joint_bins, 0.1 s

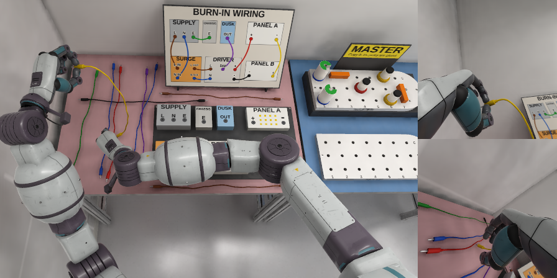R joints 81 -3 -92 78 17 -70 60, 729 320 107, 36 -14 -92, 84 48 25, 33, tips 22 32 153, 34 85 154, 9 85 155. L joints 51 27 6 93 58 -60 2, 853 353 431, 55 -52 -65, -78 -4 -63, 0, tips 25 -45 133, 29 -69 135, 9 -56 79. Torso joints 552. Base. Camera 216 197 1201, 38 -18 -91, -28 -96 7

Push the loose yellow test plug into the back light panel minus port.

125 127 128 119 122 138 133 70 128 128 128 128 128 128 128 128 128 128 128 129 128 129 128 128 1 128 128 128 128 128 128 128 128 128 128 128 128 128
